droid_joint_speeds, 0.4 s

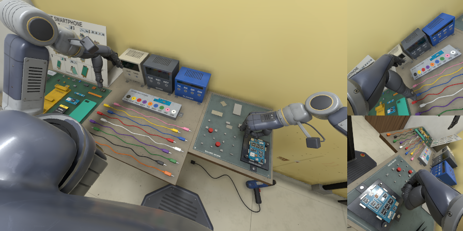R joints 53 86 -100 88 122 -66 -74, 440 -159 59, 0 0 -100, -17 99 0, 0, tips 23 47 83, 17 53 126, 6 43 79, -10 40 67, -23 38 63. L joints 85 69 -45 113 74 -102 12, 390 392 236, 0 0 -100, -100 0 0, 96, tips 15 12 123, 21 -106 124, 4 -106 125, -13 -107 122, -28 -104 102. Torso joints 521. Base. Camera 99 27 568, 52 21 -83, 37 -93 0

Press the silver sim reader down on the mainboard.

[0.25, -0.01, -0.02, 0.16, -0.05, 0.06, 0.06, 1.00, -0.005, -0.007, -0.003, 0.000, -0.012, -0.002, 0.001, 0.003, -0.006, 0.000, 0.000, 0.000, 0.000, 0.000, -0.009, 0.00, 0.00, 0.00, 0.00, 0.00, 0.00, 0.00, 0.00, 0.000, 0.000, 0.000, 0.000, 0.000, 0.000, 0.000, 0.000, 0.000, 0.000, 0.000, 0.000, 0.000, 0.000, 0.000, 0.000, 0.000, 0.000, 0.000]
